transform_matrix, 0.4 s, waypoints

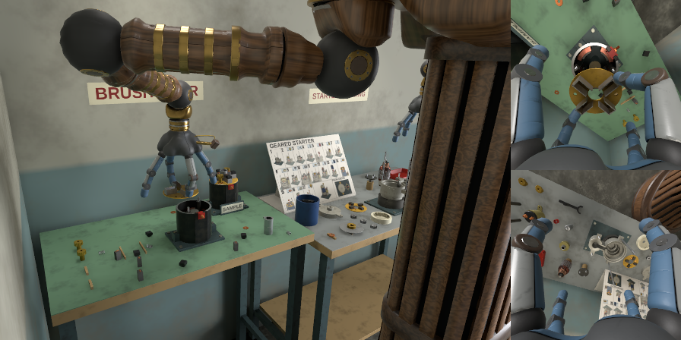R 389 -636 1060, 0 0 -100, 44 90 0, 195, tips 0 -110 179, 109 0 179, 0 109 179, -109 0 179. L 583 362 977, 1 1 -100, -100 -1 -1, 95, tips 0 56 179, 115 0 177, 0 -58 179, -116 0 177. Base. Camera -393 791 1373, 77 -56 -31, -58 -81 3
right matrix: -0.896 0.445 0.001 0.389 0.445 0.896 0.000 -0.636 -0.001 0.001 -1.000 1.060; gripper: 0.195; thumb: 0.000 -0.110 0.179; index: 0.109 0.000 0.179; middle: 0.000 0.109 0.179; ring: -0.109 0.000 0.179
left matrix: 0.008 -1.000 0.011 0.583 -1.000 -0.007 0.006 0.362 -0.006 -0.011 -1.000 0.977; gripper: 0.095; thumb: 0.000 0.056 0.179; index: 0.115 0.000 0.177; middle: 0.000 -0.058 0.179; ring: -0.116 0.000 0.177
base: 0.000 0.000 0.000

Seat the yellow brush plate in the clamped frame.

right matrix: -0.899 0.439 0.003 0.390 0.439 0.899 -0.002 -0.636 -0.003 -0.001 -1.000 1.060
left matrix: -0.045 -0.999 0.001 0.556 -0.999 0.045 -0.001 0.331 0.001 -0.001 -1.000 0.955; gripper: 0.080; thumb: 0.000 0.040 0.175; middle: 0.000 -0.034 0.173
